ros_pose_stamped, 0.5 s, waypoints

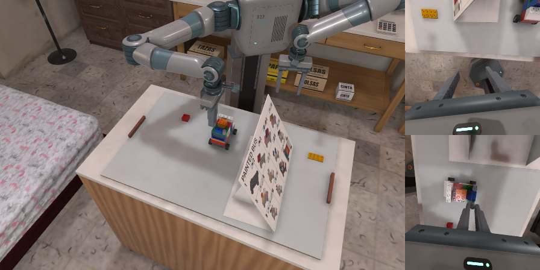R 506 -360 1023, 0 -1 -100, 82 -57 1, 14. L 394 11 1032, 0 0 -100, -38 -93 0, 80. Base. Camera 1310 -538 1876, -65 11 -75, 19 98 -2
right_pose: {position: {x: 0.5063, y: -0.3596, z: 1.0229}, orientation: {x: 0.887, y: 0.462, z: 0.000, w: 0.003}}
right_gripper: {position: 0.0143}
left_pose: {position: {x: 0.3938, y: 0.0112, z: 1.0324}, orientation: {x: -0.981, y: 0.193, z: -0.002, w: 0.000}}
left_gripper: {position: 0.0804}
base: {forward: 0.0000, left: 0.0000, turn_left: 0.000}

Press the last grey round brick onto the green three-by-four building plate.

right_pose: {position: {x: 0.5053, y: -0.3601, z: 1.0194}, orientation: {x: 0.886, y: 0.463, z: 0.000, w: 0.002}}
right_gripper: {position: 0.0003}
left_pose: {position: {x: 0.3937, y: 0.0109, z: 1.0324}, orientation: {x: -0.981, y: 0.194, z: 0.000, w: -0.001}}
base: {forward: 0.0000, left: 0.0001, turn_left: 0.000}
